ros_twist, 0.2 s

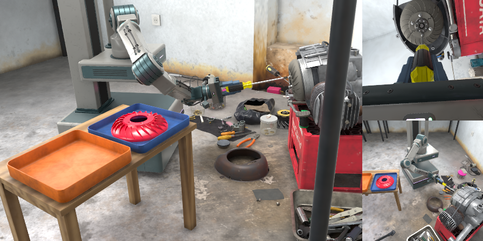R 553 5 373, 97 13 18, 15 25 -96, 31. Base. Camera 746 -1589 952, -25 87 -42, 97 25 -6

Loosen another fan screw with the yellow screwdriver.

twist: {linear: {x: 0.005, y: 0.003, z: 0.004}, angular: {x: 1.27, y: 0.18, z: 0.25}}
gripper: {position: 0.021}
cmd_vel: {linear: {x: 0.000, y: 0.000}, angular: {z: 0.00}}
